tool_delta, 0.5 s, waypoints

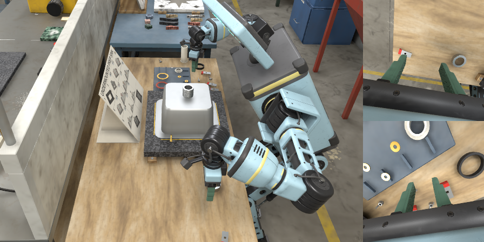R 109 1018 1718, 0 100 1, 30 -1 95, 35. L 119 883 737, 0 100 0, -1 0 100, 66. Base. Camera 1076, 2 63 77, 100 -3 0

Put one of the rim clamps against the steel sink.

R500500500500500500500 L500500500500500500500 B481519500
